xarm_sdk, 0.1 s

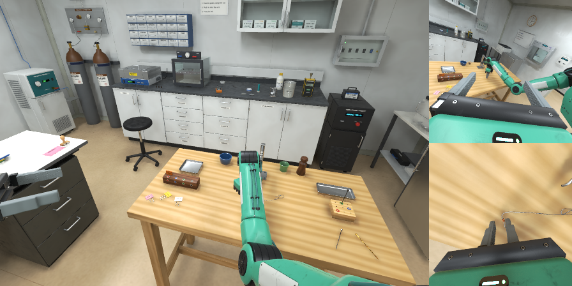R 639 -488 34, -9 0 -100, -7 -100 1, 23. L 571 81 424, 5 -99 -11, -98 -8 20, 110. Camera 135 -44 703, 76 -42 -50, -49 -87 0
right.set_servo_cartesian([638.7, -488.4, 33.9, 179.7, 5.2, -4.0])
right.set_gripper_position(176)
left.set_servo_cartesian([571.5, 80.5, 424.4, 120.0, -76.9, -26.2])
left.set_gripper_position(850)

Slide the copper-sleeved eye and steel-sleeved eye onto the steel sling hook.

right.set_servo_cartesian([638.6, -489.5, 31.3, 179.8, 4.9, -2.3])
right.set_gripper_position(153)
left.set_servo_cartesian([571.6, 80.5, 424.3, 120.1, -76.9, -26.3])
